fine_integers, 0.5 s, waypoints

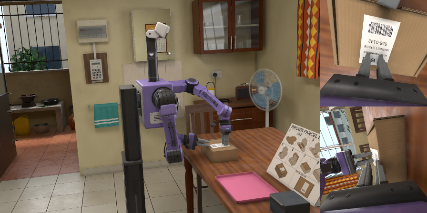R 370 25 851, 96 -15 -23, -23 0 -97, 13. L 491 24 843, 0 0 -100, 0 100 0, 21. Base. Camera -240 -1903 1476, 16 97 -18, 98 -18 -6
36992,2505,85088,-13158,14849,-12118,1316,49067,2394,84287,-25,-31415,15,2069,0,0,0

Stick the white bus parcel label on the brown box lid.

34632,2527,80984,-13299,14583,-11820,1316,49099,2413,83991,-25,-31405,14,2100,-3,-1,-5
